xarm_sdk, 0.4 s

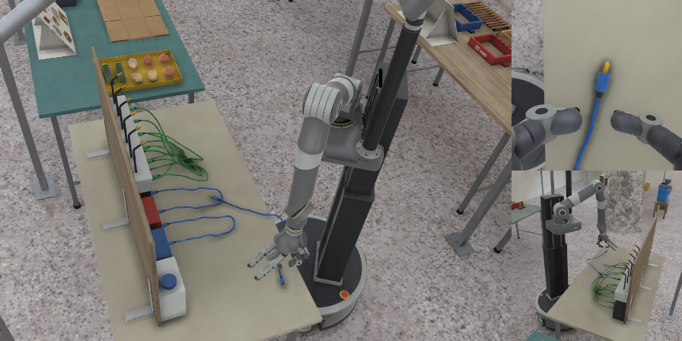R 151 464 865, 1 21 -98, 85 51 12, 27, tips 0 -26 158, 30 123 158, 0 24 160, -30 124 157. Base. Camera 231 1498 2454, 5 -68 -73, -98 -17 9
arm.set_servo_cartesian([150.6, 463.5, 865.3, 173.1, -10.1, 122.0])
arm.set_gripper_position(150)
arm.move_thumb(0.0, -26.4, 157.7)
arm.move_index(30.3, 123.3, 158.3)
arm.move_middle(0.0, 23.8, 160.0)
arm.move_ring(-30.3, 124.3, 156.8)
base.move(0.0, 0.0, 0.0)

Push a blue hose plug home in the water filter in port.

arm.set_servo_cartesian([173.9, 436.9, 879.3, 173.0, -10.8, 112.0])
arm.set_gripper_position(149)
arm.move_thumb(0.0, -26.3, 157.7)
arm.move_index(30.3, 125.1, 156.6)
arm.move_middle(0.0, 23.4, 160.6)
arm.move_ring(-30.3, 123.8, 157.1)
